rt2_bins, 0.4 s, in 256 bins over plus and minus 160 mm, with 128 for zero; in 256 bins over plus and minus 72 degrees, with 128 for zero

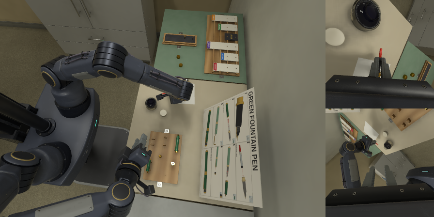R 453 -41 275, 0 82 -57, -65 -43 -62, 24. L 509 278 57, -33 40 -85, -30 81 50, 5. Base. Camera 575 -185 895, -9 40 -91, 99 14 -4

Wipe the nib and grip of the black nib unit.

0 128 129 128 128 128 128 200 128 130 128 128 128 128 254 128 128 128
